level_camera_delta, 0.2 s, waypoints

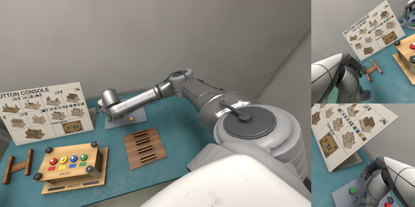R -298 639 502, 0 100 0, -70 0 72, 50, tips 13 17 135, 26 84 136, 7 84 135, -11 43 71. L -630 524 75, 0 100 0, 39 0 -92, 44, tips 14 -20 134, 25 -80 135, 6 -81 135, -10 -43 71. Base. Head -38 47. Camera 1516, 0 73 68, 100 0 0

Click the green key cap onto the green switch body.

R500502500500500500491t501506500i500494500m500495500r500500500 L500500500t500500500r500500500 B500500500 E501500
